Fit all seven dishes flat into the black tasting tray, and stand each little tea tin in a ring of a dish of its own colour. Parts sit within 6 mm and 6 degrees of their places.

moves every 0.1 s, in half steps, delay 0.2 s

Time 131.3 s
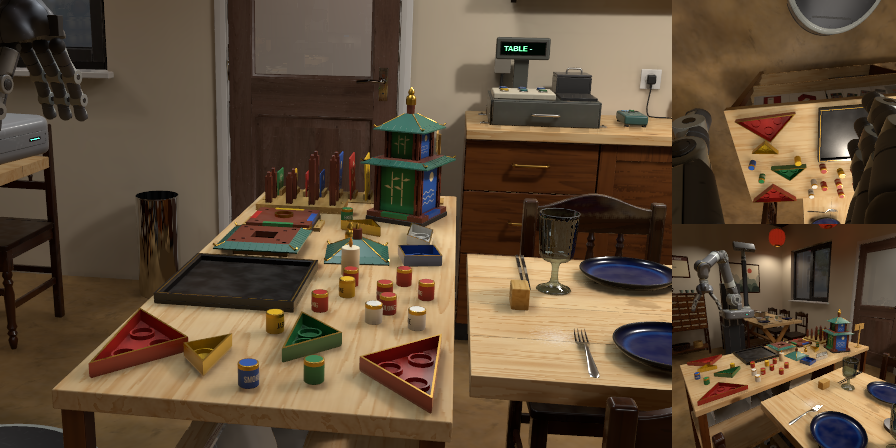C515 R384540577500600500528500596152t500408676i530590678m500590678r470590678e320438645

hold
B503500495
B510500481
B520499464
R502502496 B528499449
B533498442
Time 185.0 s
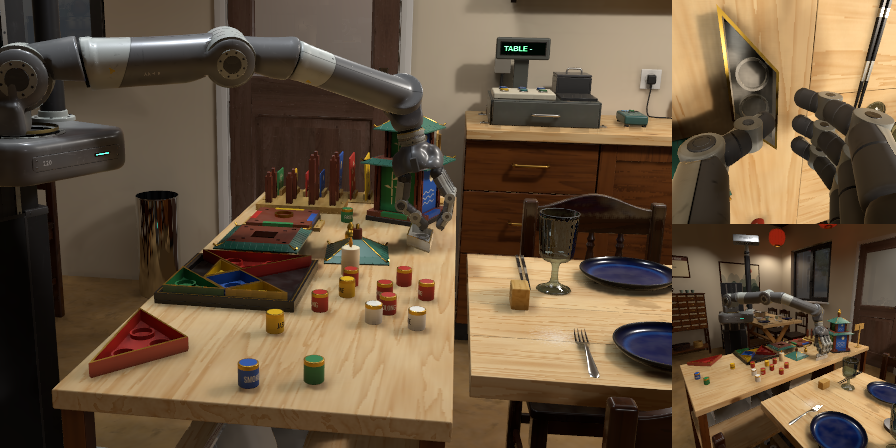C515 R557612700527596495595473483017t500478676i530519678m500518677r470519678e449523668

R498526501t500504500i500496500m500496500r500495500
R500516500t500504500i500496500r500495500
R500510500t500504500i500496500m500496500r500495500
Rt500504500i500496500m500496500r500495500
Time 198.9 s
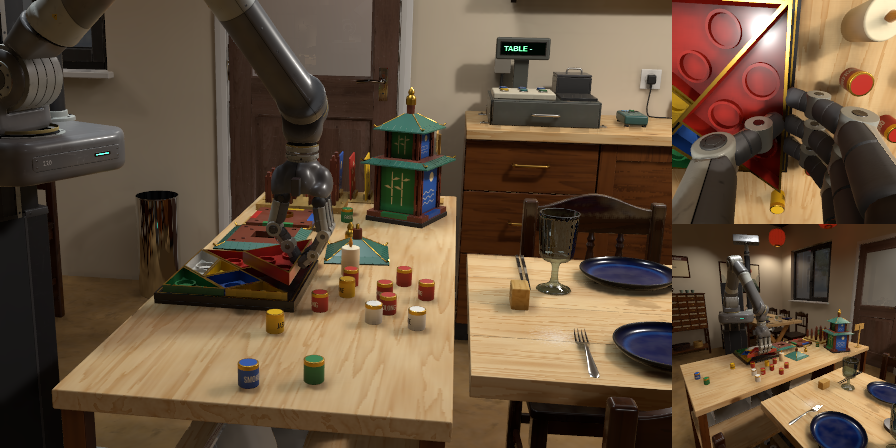C515 R488610622500600501599500485000t500489675i530509678m500509677r470509678e425465618

R499522498
R499516498
R500508500
R500504500i500484493
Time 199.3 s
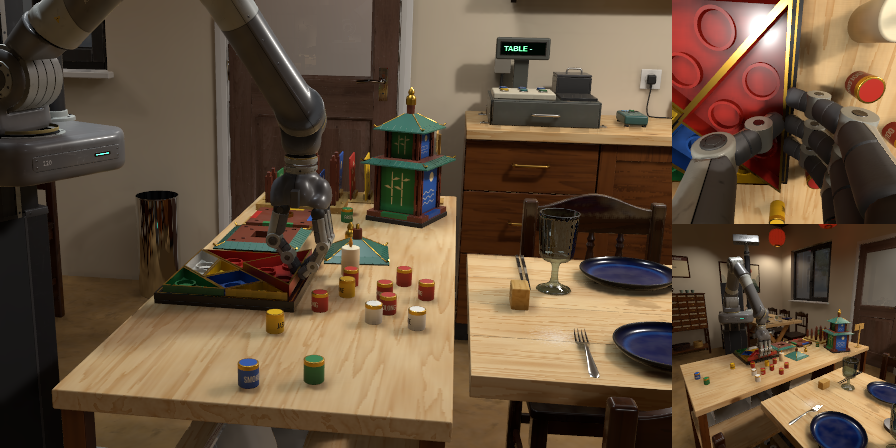C515 R488615622500600501599500486000t500489675i530509678m500509677r470509678e427468618

hold
hold
hold
R500500500t500514494i500492497m500494498r500492497
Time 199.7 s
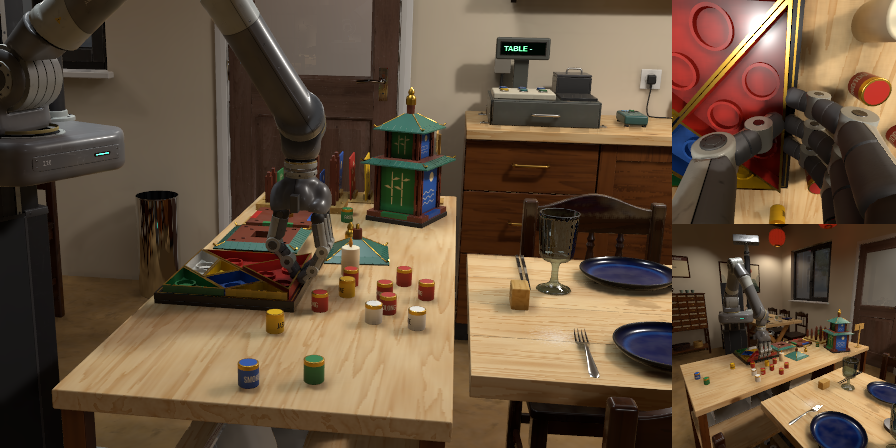C515 R488616622500600501599500485000t500489675i530509678m500509677r470509678e427469618

Rt500499500i500499500m500499500r500499500
Rt500498500i500501500m500501500r500501500
Rt500498500i500503500m500503500r500503500
Rt500498499i500504499m500504499r500504499
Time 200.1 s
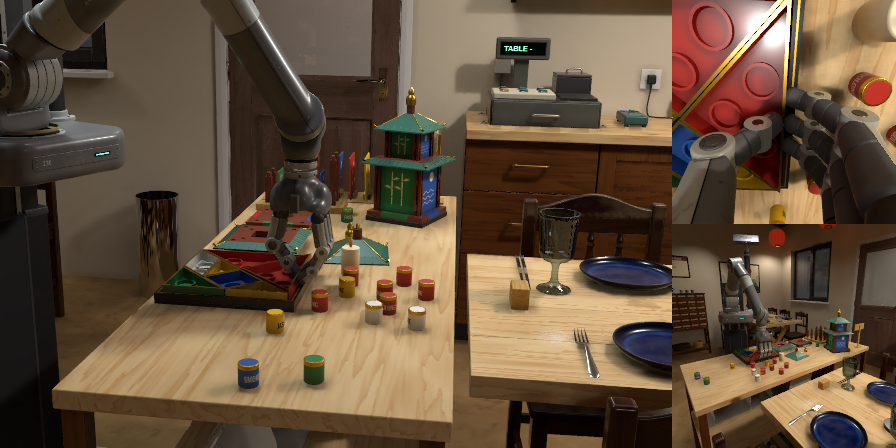C515 R488616622500600501599500485000t500486676i530509679m500510678r470509678e428469618

R500498500t500493499i500509500m500509500r500510500
R499486498
R499474498t500495500m500506501
R498462501i500503500
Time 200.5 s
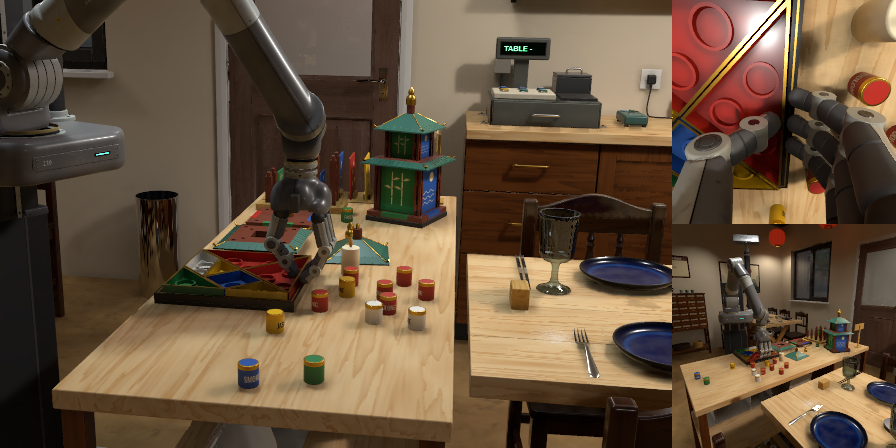C515 R488615622500600501599500485012t500481675i530517678m500517677r470517678e427468618

R500456500
R500456500
R500458500t500499500
R498474501
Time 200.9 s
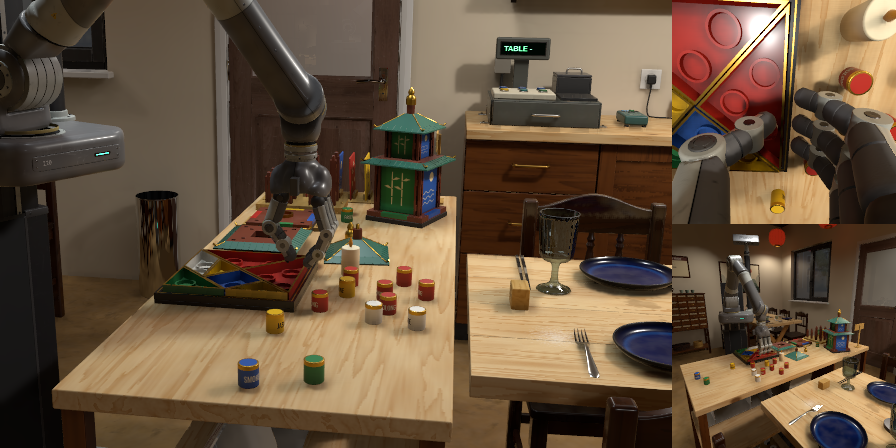C515 R488606622501600501599500485016t500479675i530519678m500519678r470520678e422463618

hold
hold
R502500499
Rt500499501i500501500m500501501
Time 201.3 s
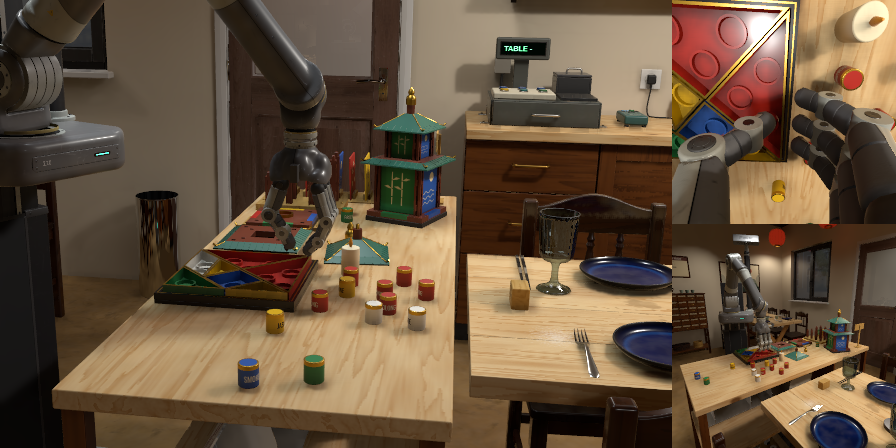C515 R488603622500600501599500485017t500478675i530519678m500519678r470520678e420461619

Rt500490504i500515504m500511503r500514504
Rt500470508i500548505m500533507r500548506
Rt500444504i500579494m500552503r500580494
Rt500442498i500585478m500559497r500586478
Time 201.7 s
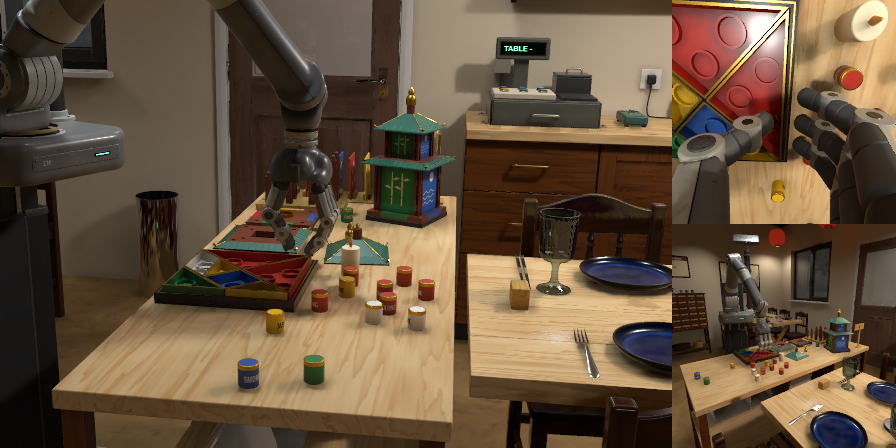C515 R488603622500600501599500485037t500470679i530535683m500530682r470535683e420461619

Rt500453493i500561475m500543494r500560475
Rt500474493m500523494
Rt500487495i500513490m500508497r500510492
Rt500495498r500505496
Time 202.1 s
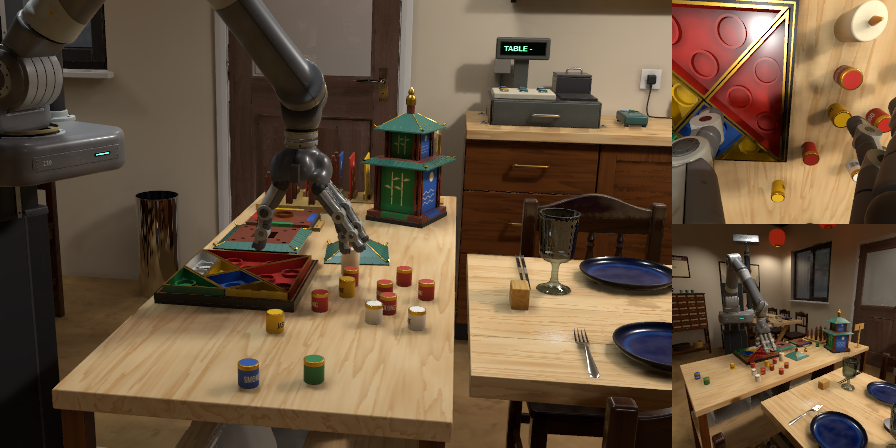C515 R488603622500600501599500485152t500412678i530619662m500588679r470619662e420461619

R500498500t500501499m500497500r500505495
R500486500t500511500m500488500
R506474499r500502498
R527476494500502500500t500510499m500490499
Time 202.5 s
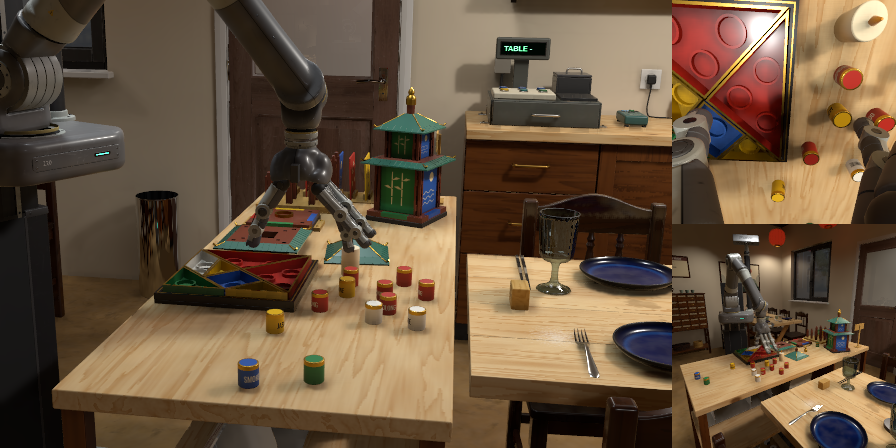C515 R488601622500600501599500485150t500412677i530625657m500585679r470623658e420461619

R550486490498504501500t500508499m500490499
R566498490498506501500t500507499m500489499e533532493
R570504490500508500500t500506500m500488500
R569506488500508500500t500507500m500488500
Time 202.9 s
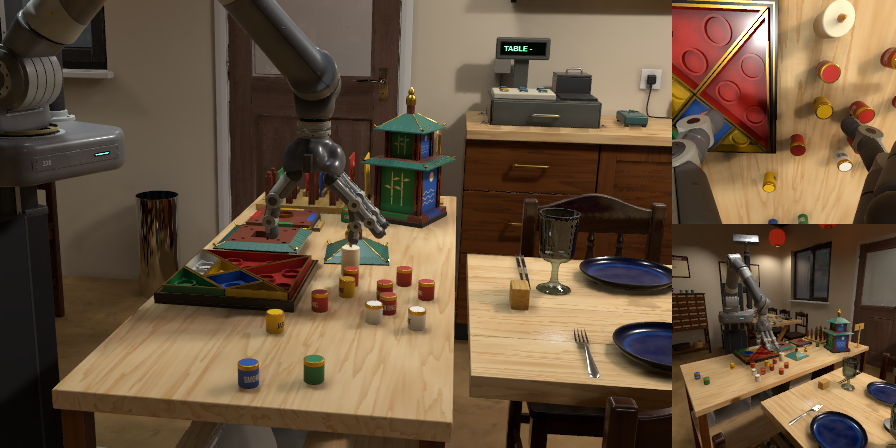C515 R498598621500600500598500483123t500424676i530625657m500570678r470625657e423464618

R570506490500508500500t500507500m500487501
R570506490499510498500t500508499m500488500
R569506488499510498500t500508500m500488500
R569506488501508497500t500509500m500488500
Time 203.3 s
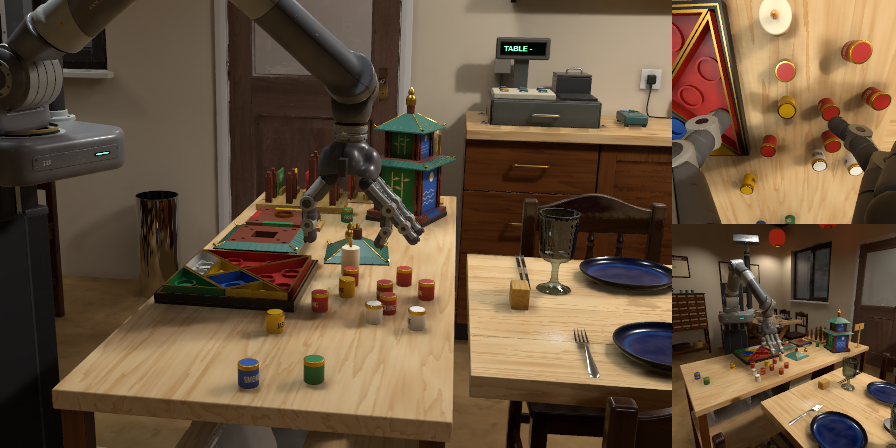C515 R513599618499600500597501476101t500431676i530625657m500556678r470625657e432474618

R571506487501508497500t500509500m500488500
R571506487499510498500t500510500m500488500
R569506488499508498500t500510500m500488500
R567508489499508498500t500510500m500495500
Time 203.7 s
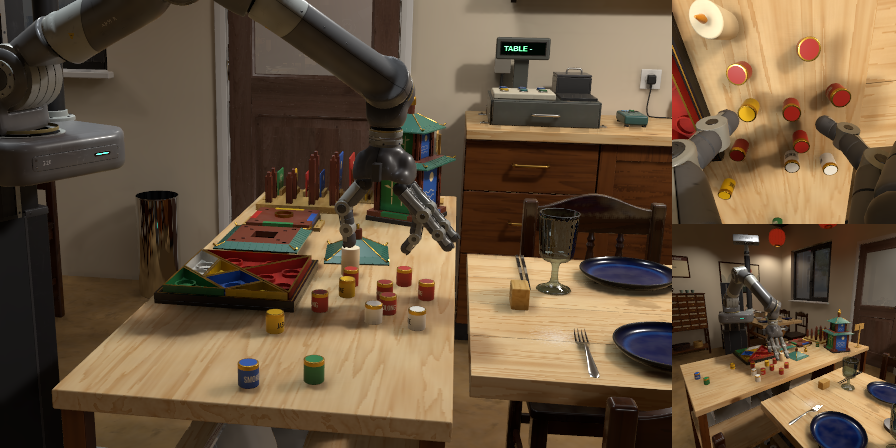C515 R529601615499600501595501469078t500441676i530625657m500542678r470625657e441488619

R565512488499508498500t500510500m500495500
R557518490499506498500t500511500
R544524493t500512500
R525528495499502498500t500512500
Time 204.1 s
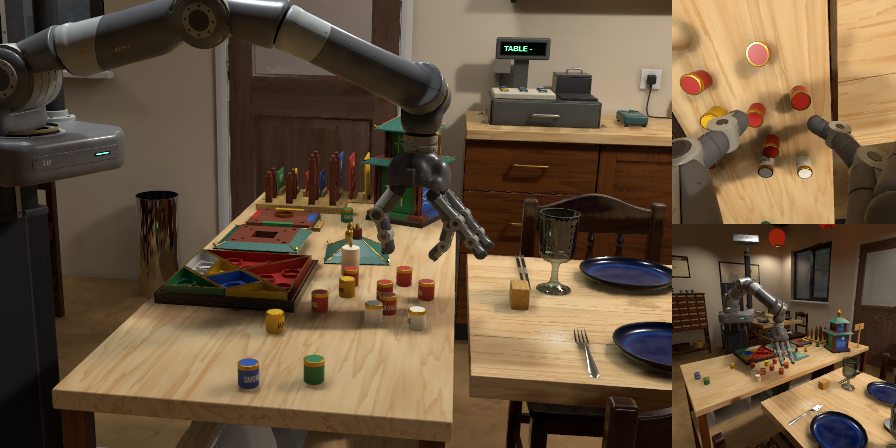C515 R543604612499600500593501463060t500452676i530625657m500535678r470625657e449507621

R510526497t500503499m500493498r500499501
R502516499t500510498i500497503m500481495r500494505
Rt500503499i500499500m500497499r500500501
Rt500511498i500497502m500491498r500496503
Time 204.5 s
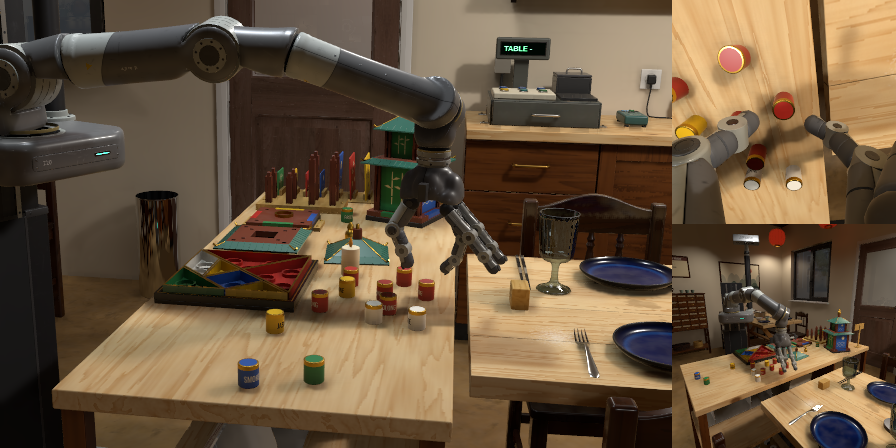C515 R546609611499600500593500463043t500461676i530624657m500527676r470623658e451517623

Rt500500501i500502498m500511503r500503497
R500502500t500502501m500500502
R500514500t500503501m500500502
R500526500
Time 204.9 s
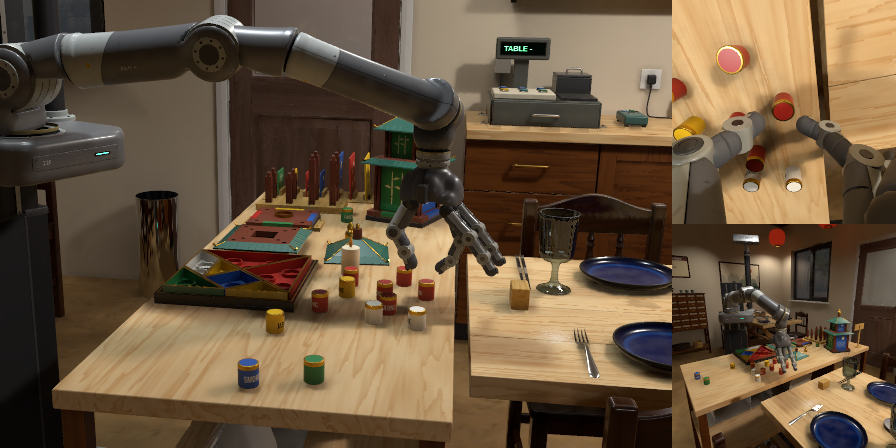C515 R546609611500600500593500463038t500466675i530624657m500528677r470623658e451516622

R501530502t500504500m500496500
R500526500t500504500m500496500
R500516500t500504500m500496500
R500508500t500504500m500496500
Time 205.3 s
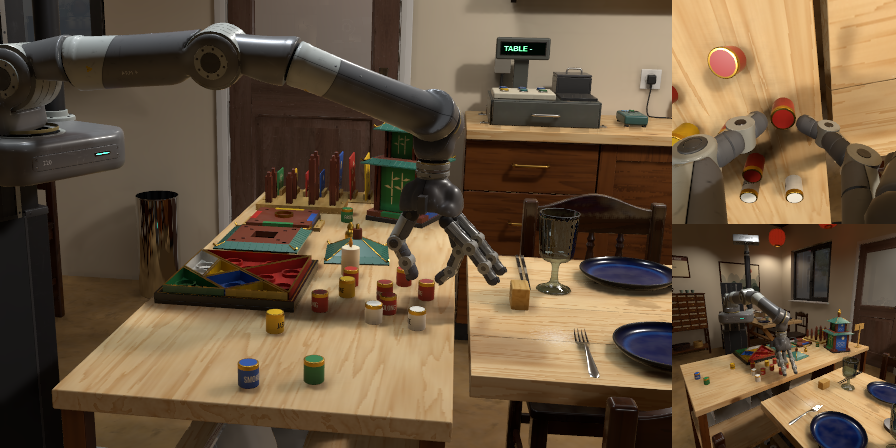C515 R546615612500600500593500463029t500471676i530625657m500523678r470624657e452520623

R500506500t500501500
Rt500505499i500495504m500491497r500497503
Rt500509497i500493506m500485494r500494505
R500498500t500511496i500493506m500483493r500492506
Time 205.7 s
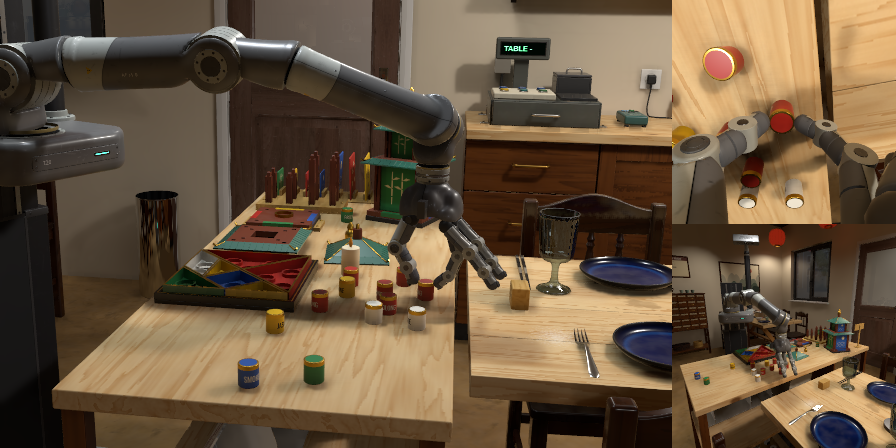C515 R546616612500600500593500463026t500472676i530624657m500521678r470624657e452521623

R498476501t500512496i500492506r500492506
R496452500i500492506r500492506
R480446505i500492506r500492505
R461454513i500492505r500492505
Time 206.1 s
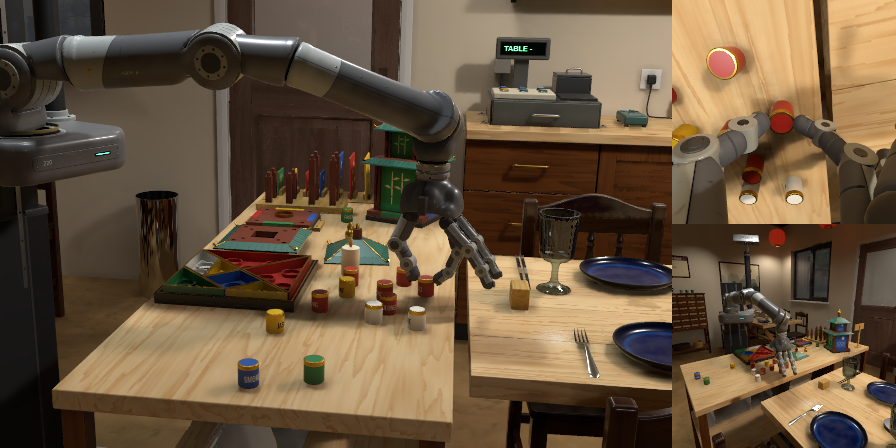C515 R546611612500600500593500463024t500473675i530614665m500520677r470615664e451517622

R450460517i500492505r500492505
R436472521i500492505r500493504
R422488524i500492505r500493504
R412496528i500492504r500493504
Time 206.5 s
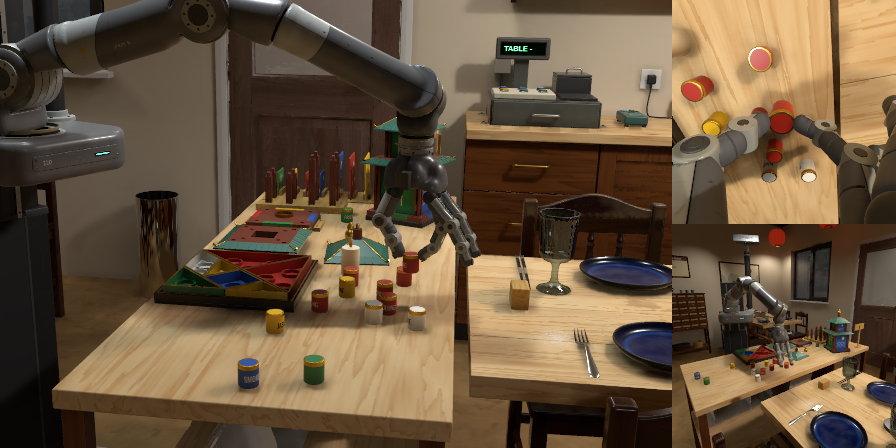C515 R535603616501600500593499463024t500473675i530605671m500520677r470605670e444494621

R405498532e453420495
R401500532r500495503e452428497
R401500532501500502500i500497501r500495503
R400500535
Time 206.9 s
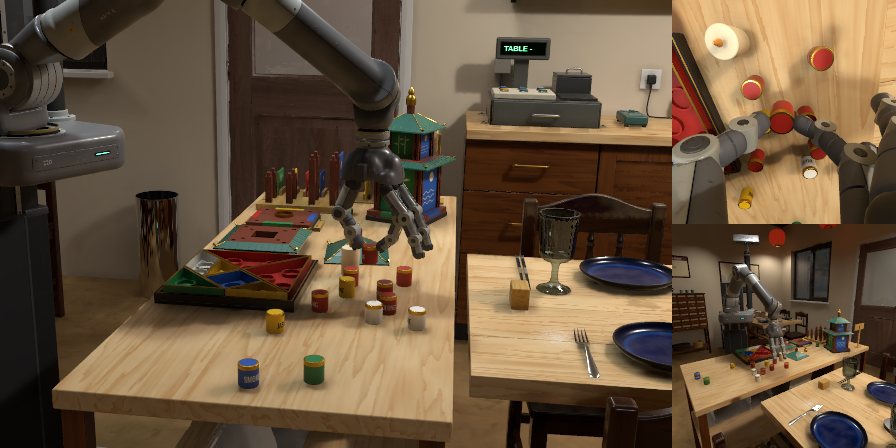C515 R515602622501600499593499463024t500473675i530597675m500520677r470599674e434475621

R400500535
R405504532
R410510529
R431522521
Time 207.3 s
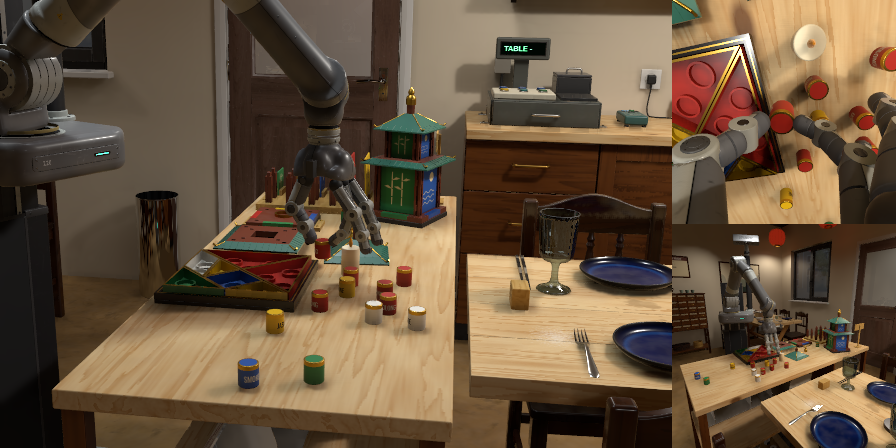C515 R493602630501600500593499463024t500473675i530595676m500520677r470595676e424463624

R463534512
R487532505
hold
hold
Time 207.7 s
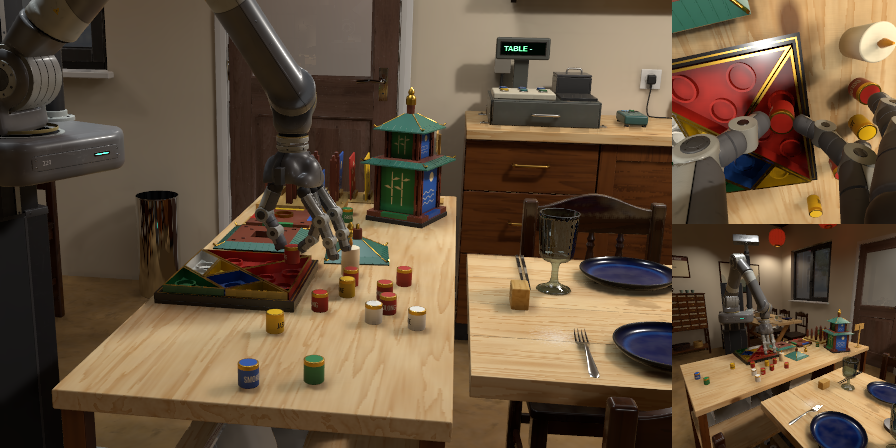C515 R483608634500600500593500463024t500473675i530595676m500520677r470595676e423461626

R497498499
hold
R502504499
R502510499
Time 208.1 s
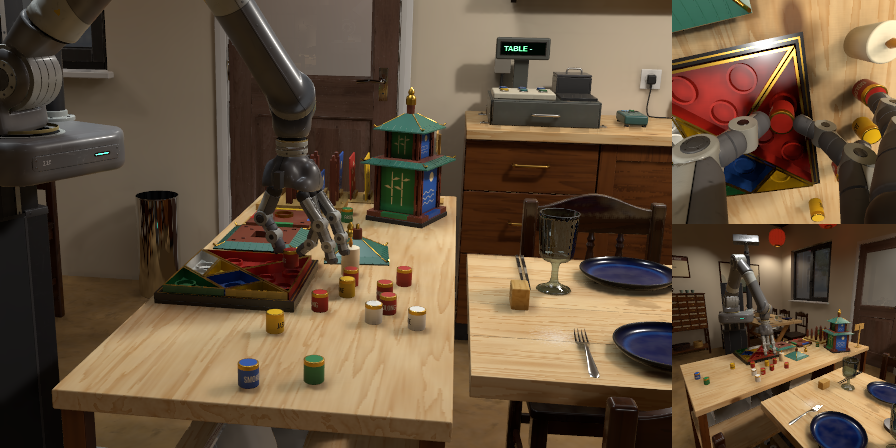C515 R483608634500600500593500463024t500473675i530595676m500520677r470595676e423461626

R502516499
R500516500
R500514500
R499510498
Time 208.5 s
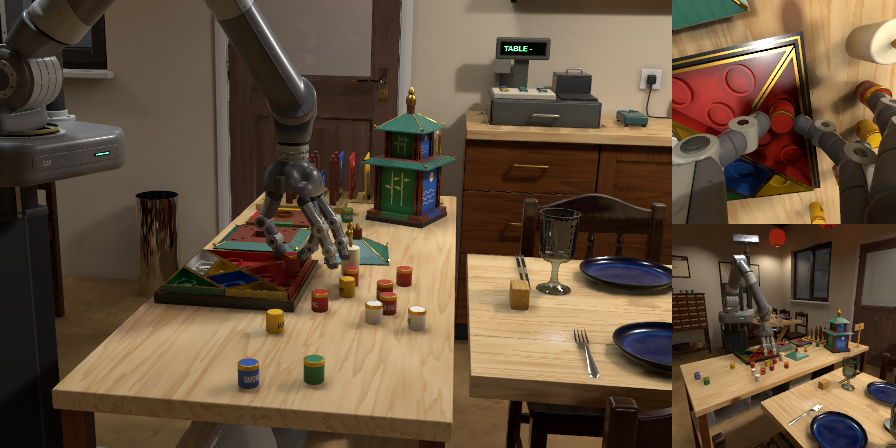C515 R483611634500600500593500463024t500473675i530595676m500520677r470595676e425463626

R499506498
hold
hold
Rt500508498m500488496
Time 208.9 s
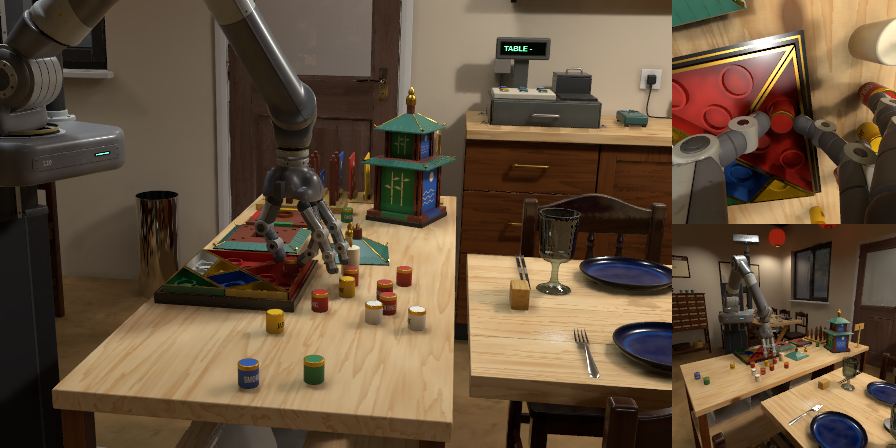C515 R483613633500600500593500463024t500473675i530595676m500520677r470595676e425464626

R500502500t500502499m500497499
Rt500499500m500501500
R500498500t500498500m500502500
R500478500t500496500m500503500
R503458498t500495500i500502499m500505500r500502499
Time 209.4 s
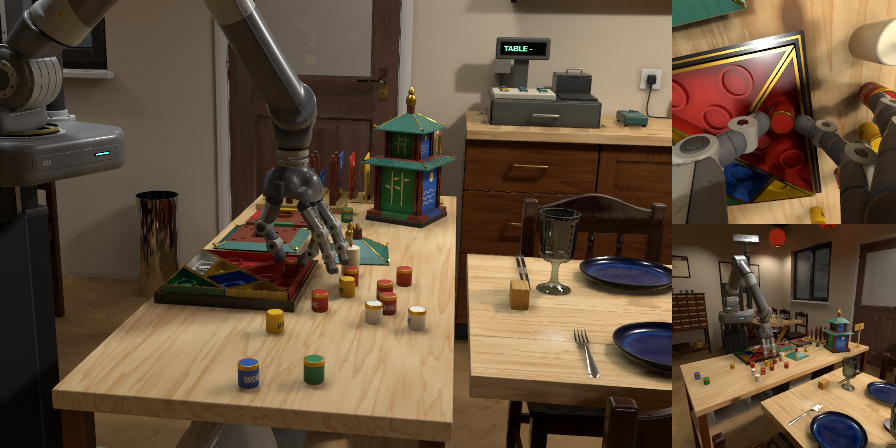C515 R483613633500600500593500463027t500472675i530595676m500522678r470595676e425464626

R527450487t500492500i500515492m500510500r500515492
R555456471t500496500i500517491m500509500r500519489
R575474462501500502500t500497500i500516490r500519488
R582492458i500515489r500516489
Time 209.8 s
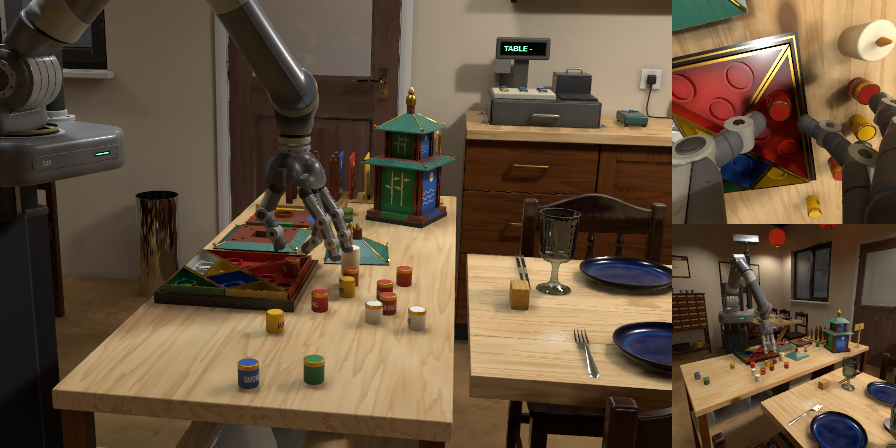C515 R487604631501600500593499463039t500466675i530603672m500529678r470602673e422461625

R583500457i500513490r500512491
R585500456r500508494
R585500456i500505496r500503497
R582502458i500502498r500502498
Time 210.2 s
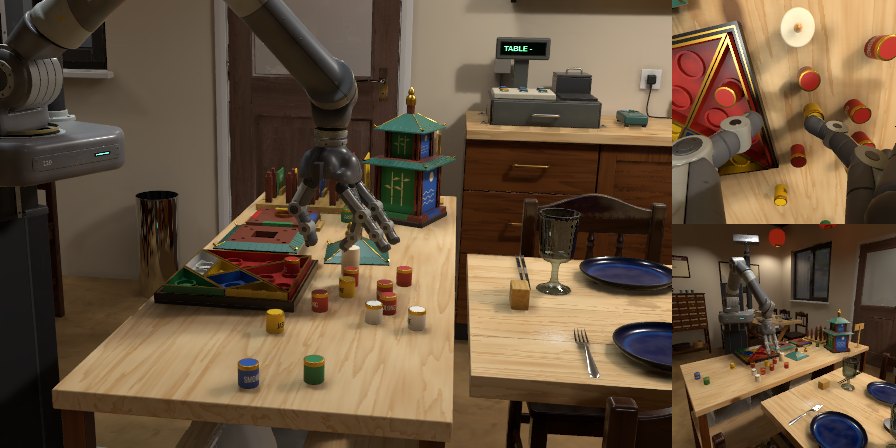C515 R506602622499600500593501463045t500464676i530621660m500533678r470622659e431472620

R576508459
R567516464i500501499
R543528478
R517534490
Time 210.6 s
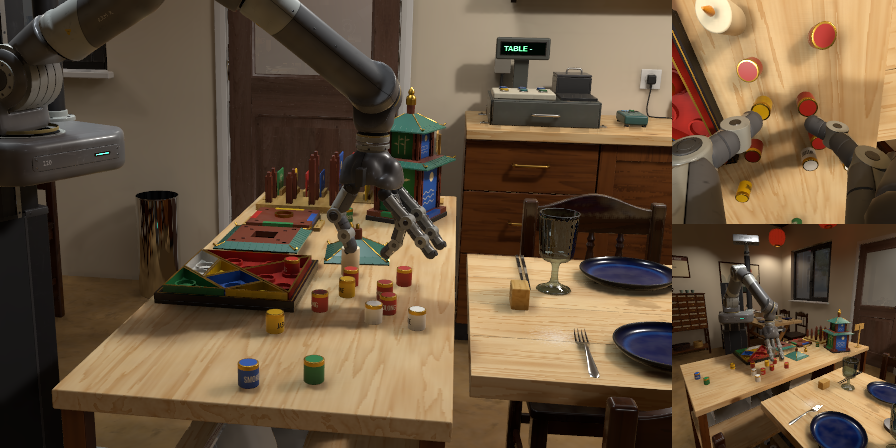C515 R523603612499600501593501462045t500464676i530624657m500533678r470624657e440486617

R505522497
hold
hold
R498500501
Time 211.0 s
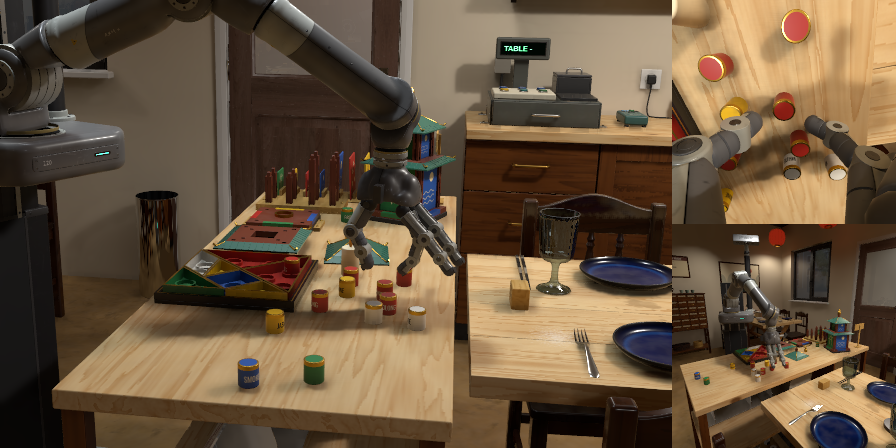C515 R527609610499600500593501463045t500464676i530625657m500533678r470624657e442491617

R498502501t500503500m500496500
R498514501t500504500
R498528501499500498500m500496500
R500532500t500504500m500496500
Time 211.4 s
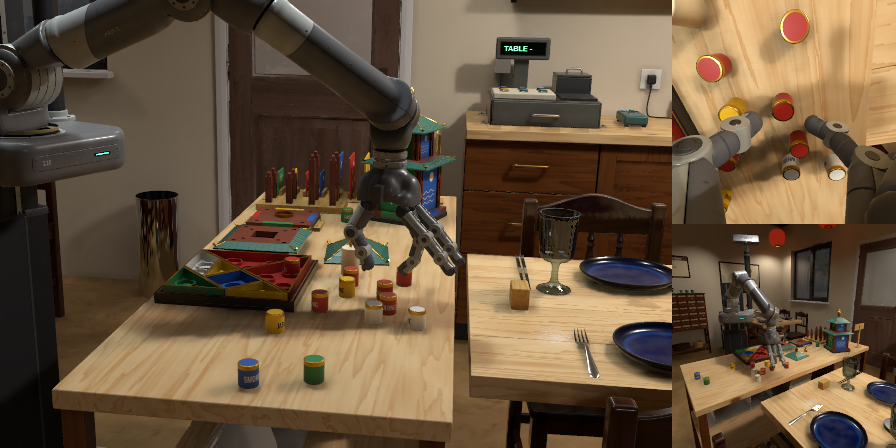C515 R527609610500600500593500463043t500465676i530625657m500531678r470624657e442491617

R500526500t500504500m500496500
R500516500t500504500m500496500
R500510500t500504500m500496500
Rt500504500m500496500
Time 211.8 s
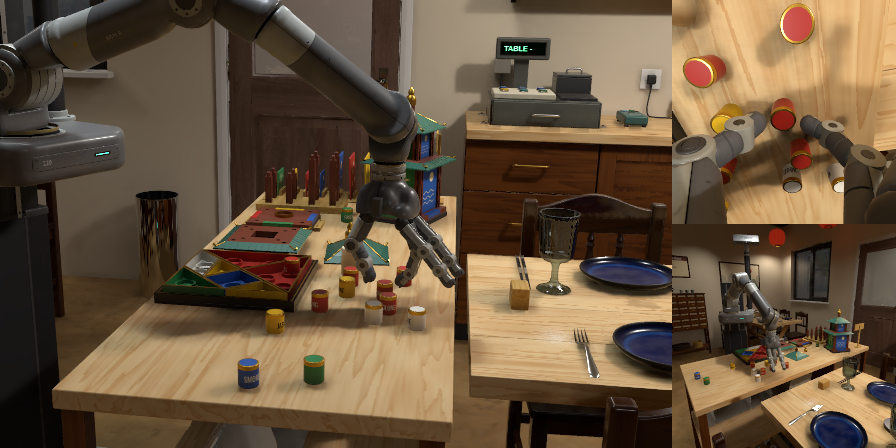C515 R527616610500600500593500463034t500470675i530625657m500527678r470624657e443494617

Rt500504500m500496500
Rt500504500m500496500
R498494501t500501500i500499501m500496499r500499500
R498472501t500505498i500495504m500490496r500495505
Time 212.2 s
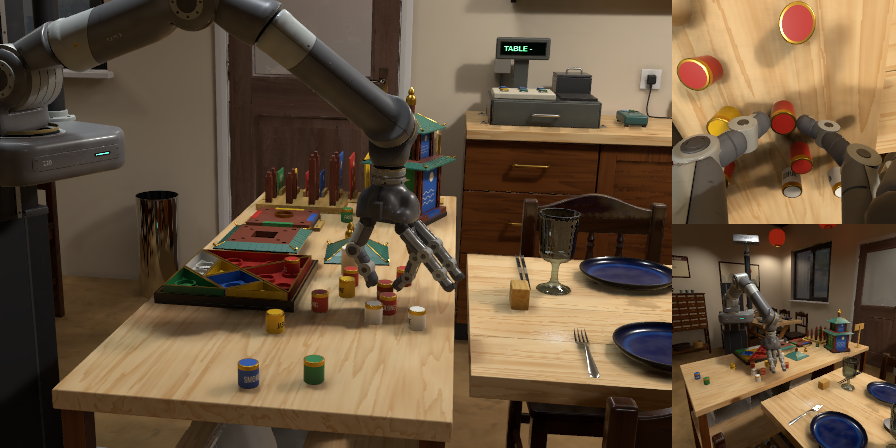C515 R527616610500600500593499463027t500473676i530625657m500524678r470624657e443494617

R494448501t500509497i500493506m500483494r500493506
R463436500t500510496i500492506m500484494r500492506
R428442502t500511496i500492506m500484494r500492506e448414490
R405462504i500492506r500492506e442416487
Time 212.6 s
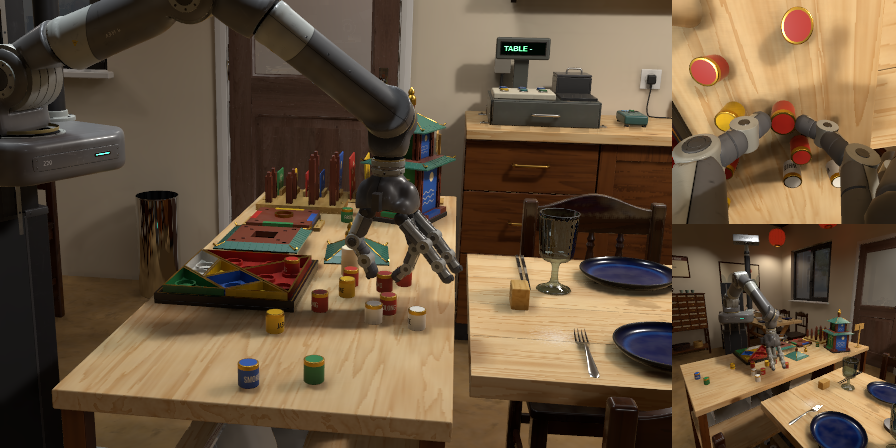C515 R526609610501600500593499463024t500474675i530620661m500522677r470619661e439486617

R395486505t500511497i500492505r500492505
R393498506i500492505r500492505
R392500505i500492505r500492505
R394504504i500492505r500492505
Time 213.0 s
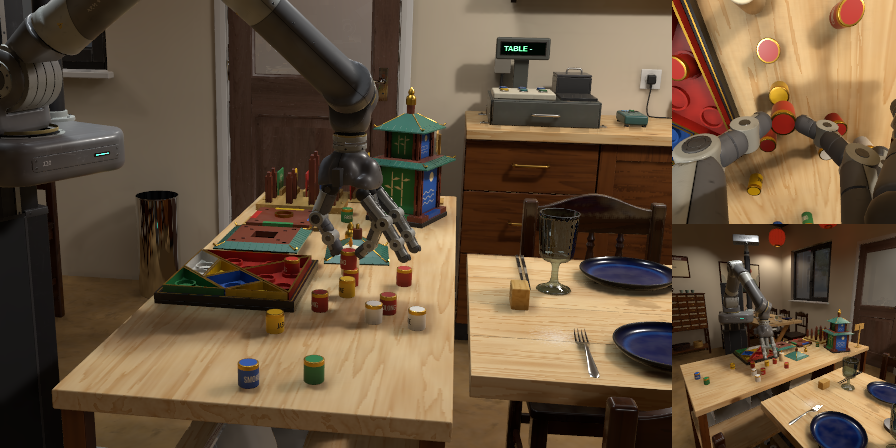C515 R504602612501600500593499463024t500474675i530610668m500522677r470609669e426468616

R405512504i500492504r500492505
R437526504i500492504r500493504
R469536502i500493504
R488528500
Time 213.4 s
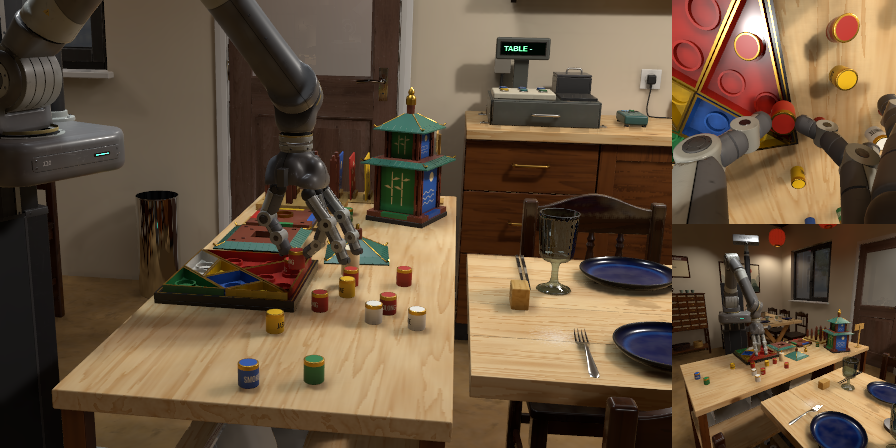C515 R483604613501600500593499463024t500474675i530601673m500522677r470600674e418460616

hold
R500498500501500502500
hold
hold
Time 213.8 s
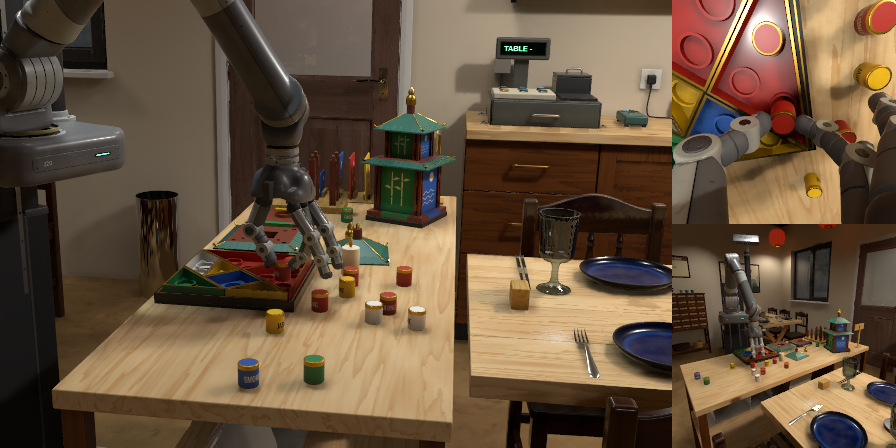C515 R480608613500600500593500463024t500474675i530595676m500522677r470597676e419461615

R500508500
R500514500
R500516500
R500516500
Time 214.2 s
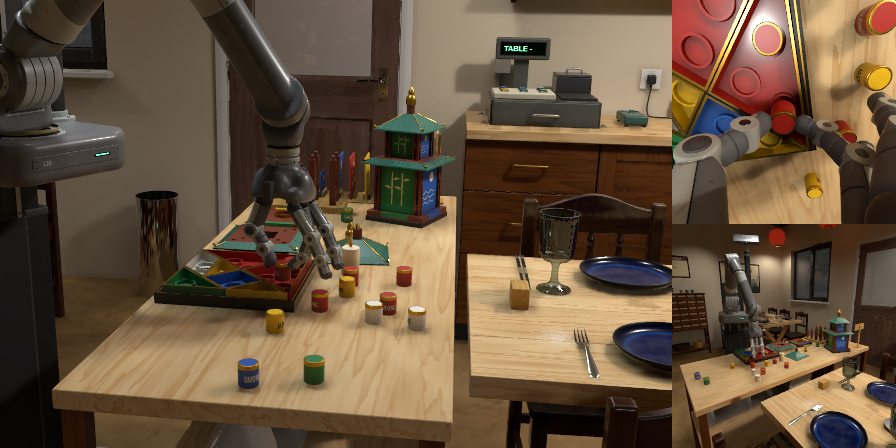C515 R480610613500600500593500462024t500474675i530595676m500522677r470597676e420462615

R500512500
R500508500
R500504500
hold
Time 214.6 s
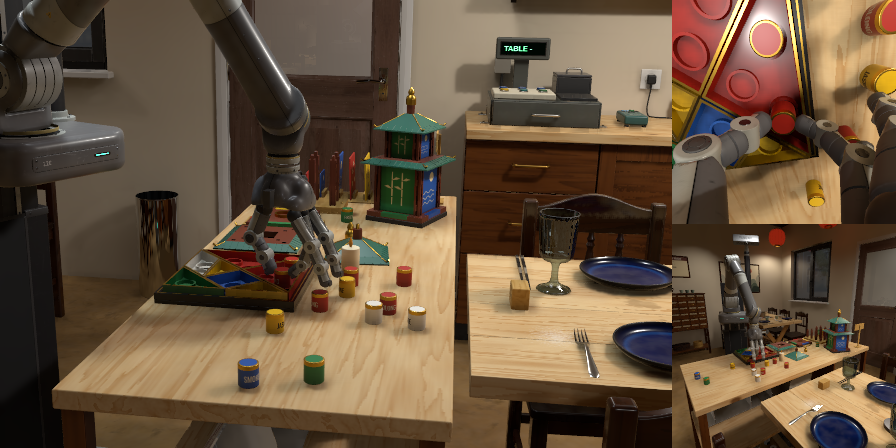C515 R480613613500600500593500463024t500474675i530595676m500522677r470597676e422464615

hold
R499502498t500505499m500492498
Rt500499500m500499500
Rt500499500m500501500
R500496500t500497500m500503500
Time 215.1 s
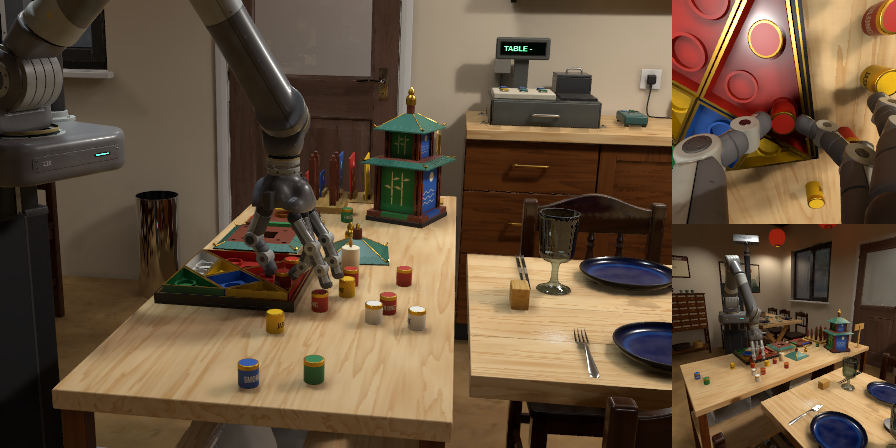C515 R480613613500600500593500462025t500474676i530595676m500522678r470597676e422464615

R500476500t500497500m500504500
R504456500t500492500i500508496m500509500r500508496
R530450488i500517491r500516491
R559456475i500517490r500520487
